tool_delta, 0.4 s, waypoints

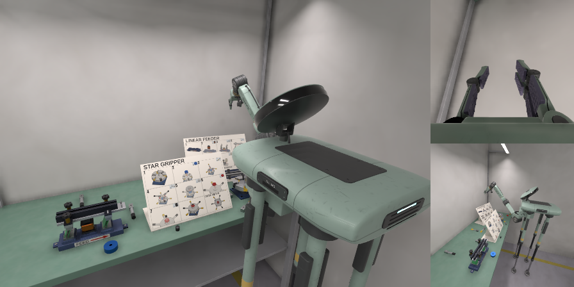R 142 266 1524, 1 66 76, -99 9 -6, 53. Base. Camera 1580, 1 33 94, 100 -3 0

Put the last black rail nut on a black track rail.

R581393568502530484500
